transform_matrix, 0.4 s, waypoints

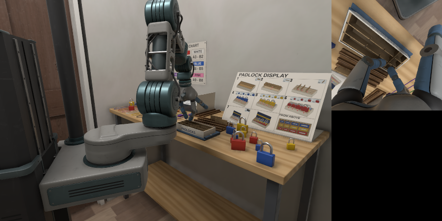R 438 276 885, 11 7 -99, -29 96 4, 12, tips 0 -16 158, 124 0 138, 0 16 157, -124 0 138. Base. Camera 90 -571 1146, 26 94 -24, 96 -27 -4
matrix: -0.951 -0.287 0.114 0.438 -0.280 0.957 0.075 0.276 -0.131 0.039 -0.991 0.885; gripper: 0.012; thumb: 0.000 -0.016 0.158; index: 0.124 0.000 0.138; middle: 0.000 0.016 0.157; ring: -0.124 0.000 0.138
base: 0.000 0.000 0.000

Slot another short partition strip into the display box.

matrix: -0.975 0.183 0.128 0.502 0.185 0.983 -0.001 0.268 -0.126 0.023 -0.992 0.892; gripper: 0.013; thumb: 0.000 -0.016 0.157; index: 0.124 0.000 0.139; middle: 0.000 0.015 0.157; ring: -0.124 0.000 0.139
